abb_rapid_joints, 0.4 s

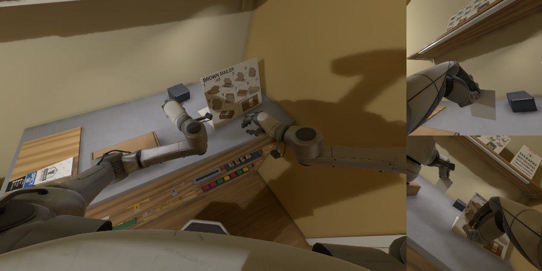R joints 51 74 -88 126 -33 -30 108, 548 -152 1012, 40 31 -86, 68 53 50, 12, tips 16 36 134, 25 64 135, 7 64 135, -11 65 131. L joints 34 26 -61 109 -45 -115 106, 617 182 1047, 71 32 -63, -31 -67 -68, 0, tips 18 -47 132, 25 -55 135, 6 -55 134, -11 -46 129. Torso joints 802. Base. Head 5 53. Camera 130 3 1492, 60 6 -80, 9 -100 0
T_ROB_R: MoveAbsJ [51.3,74.3,-88.3,125.9,-33.2,-29.7,107.7], vmax, fine, tool0;
T_ROB_R: g_MoveTo 11.7;
T_ROB_R: Set_thumb [16.2,36.3,134.3];
T_ROB_R: Set_index [25.0,64.3,135.0];
T_ROB_R: Set_middle [6.8,64.3,135.4];
T_ROB_R: Set_ring [-11.1,65.0,131.4];
T_ROB_L: MoveAbsJ [34.4,26.2,-60.5,108.7,-44.7,-115.3,105.7], vmax, fine, tool0;
T_ROB_L: g_MoveTo 0.0;
T_ROB_L: Set_thumb [18.1,-46.9,132.4];
T_ROB_L: Set_index [25.1,-54.8,135.3];
T_ROB_L: Set_middle [6.4,-55.2,134.3];
T_ROB_L: Set_ring [-11.2,-46.3,129.2];
Set_torso [801.6];
Set_base [0.0,0.0,0.0];
Set_head [5.1,52.7];

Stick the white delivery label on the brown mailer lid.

T_ROB_R: MoveAbsJ [51.3,74.3,-88.3,126.0,-33.1,-29.7,107.7], vmax, fine, tool0;
T_ROB_R: g_MoveTo 11.4;
T_ROB_R: Set_thumb [16.3,36.3,134.4];
T_ROB_R: Set_index [24.5,63.7,134.6];
T_ROB_L: MoveAbsJ [34.4,26.2,-60.6,108.8,-44.8,-115.3,105.7], vmax, fine, tool0;
T_ROB_L: Set_thumb [16.1,-71.9,120.4];
T_ROB_L: Set_index [19.1,-32.3,122.4];
T_ROB_L: Set_middle [5.7,-45.6,128.6];
T_ROB_L: Set_ring [-11.2,-47.0,129.2];
Set_base [-13.0,1.5,10.6];
Set_head [5.2,52.7];
